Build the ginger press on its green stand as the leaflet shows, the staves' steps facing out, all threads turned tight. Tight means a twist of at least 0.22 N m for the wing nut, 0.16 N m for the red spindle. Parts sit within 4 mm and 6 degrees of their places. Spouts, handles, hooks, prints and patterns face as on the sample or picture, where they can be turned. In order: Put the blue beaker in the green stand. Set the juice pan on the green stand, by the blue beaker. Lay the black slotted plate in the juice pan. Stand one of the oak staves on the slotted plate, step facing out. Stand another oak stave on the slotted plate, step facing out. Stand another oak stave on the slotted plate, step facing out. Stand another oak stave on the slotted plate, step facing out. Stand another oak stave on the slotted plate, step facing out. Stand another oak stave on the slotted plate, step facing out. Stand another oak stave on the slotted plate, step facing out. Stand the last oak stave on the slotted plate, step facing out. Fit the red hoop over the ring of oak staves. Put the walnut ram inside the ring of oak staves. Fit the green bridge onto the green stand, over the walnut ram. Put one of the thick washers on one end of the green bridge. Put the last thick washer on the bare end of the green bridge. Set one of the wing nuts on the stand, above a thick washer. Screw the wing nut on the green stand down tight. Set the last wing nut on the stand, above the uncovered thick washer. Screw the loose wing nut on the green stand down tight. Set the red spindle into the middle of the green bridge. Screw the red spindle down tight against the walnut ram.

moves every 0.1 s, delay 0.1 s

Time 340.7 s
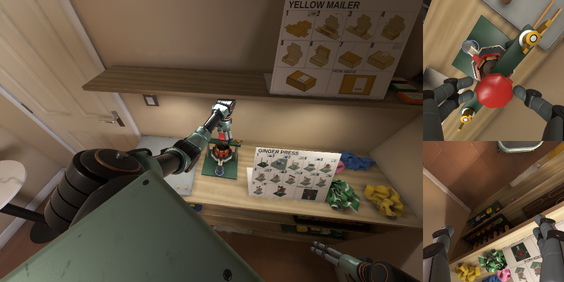C548 R614666254517597519425500566126t500425646i512574647m488574647e557630181 L519653395500600500449500586060t500539637i512462638m488462638e477607328 E541548

L499499499500445500500
L499499498500444500500
L499499499500445500500
L499499499500446500500
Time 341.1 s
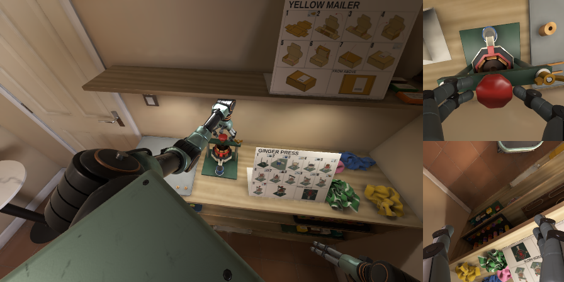C548 R614666254517597519425500566126t500425646i512574647m488574647e557630181 L519653395500600500403500523060t500539637i512462638m488462638e477606328 E541548

L500499499501446500500
L500498498501445500500
L500498498500444500500
L499499499500445500500
